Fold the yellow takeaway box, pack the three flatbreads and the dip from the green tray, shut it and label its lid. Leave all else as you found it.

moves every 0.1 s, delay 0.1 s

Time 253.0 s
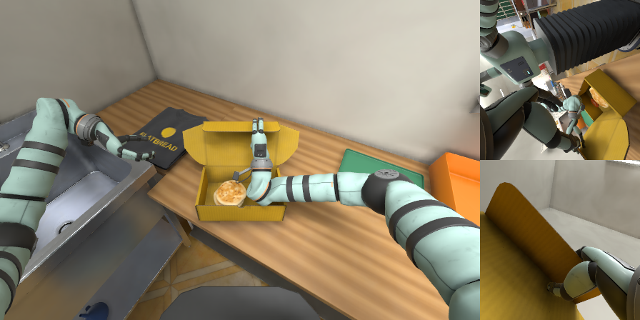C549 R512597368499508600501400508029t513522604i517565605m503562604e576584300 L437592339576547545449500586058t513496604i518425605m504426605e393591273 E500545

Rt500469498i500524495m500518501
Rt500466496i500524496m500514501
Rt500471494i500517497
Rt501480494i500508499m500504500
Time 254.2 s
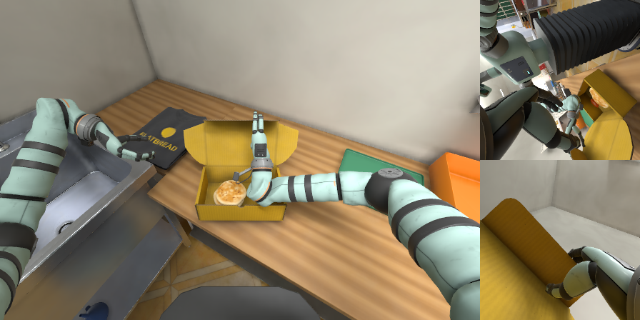C549 R512596367498516599500401516044t514521605i517585603m503572605e579582300 L437592339576547545449500586058t513496604i518425605m504426605e393591272 E500545

R501485484480501500500i501494504m500512501e517482503
R501485484477501500500i500495502m500503500e515481503
R502486485476500500500e514484501
R503488485476500500500i500498500e513487500
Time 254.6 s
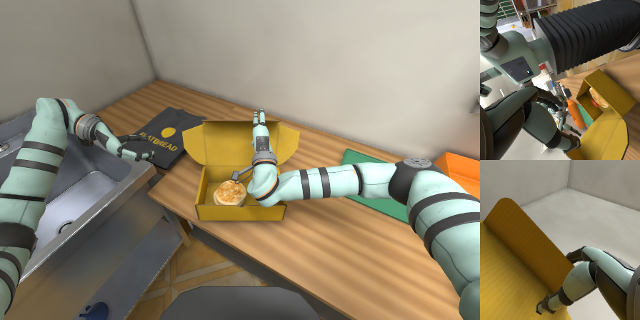C549 R513591360499548588500412548072t513497605i518580607m503583605e586574301 L437591339576547545449500586058t513496604i518425605m504426605e393591273 E500545

R509489485480500500500e515488498
R517490486485500500500i500503499e519488495
R526491488490500500500e526487491
R534492490494500501500e532485487
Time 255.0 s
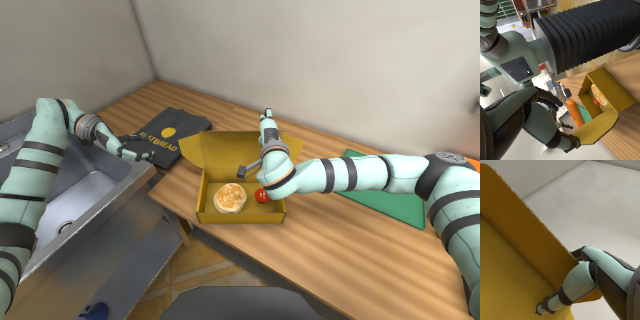C549 R520588353499567574499426567073t513496605i518581606m503583605e595569298 L437592339576547545449500586058t513496604i518425605m504426605e393591272 E500545

R539491492496500501500e535481483
R539490493496500500500e534478481
R539490493495501500500e533476478
R538490492495501500500e531475476
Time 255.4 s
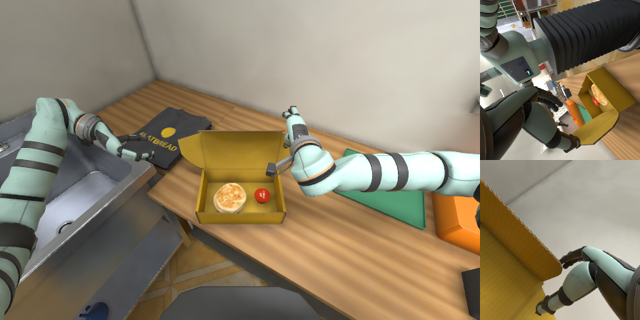C549 R536585351498572569499431572073t513496605i518582606m503583605e610560290 L437592339576547545449500586058t513496604i518425605m504426605e393591272 E500545

R525492494
R509496497
hold
R500499500
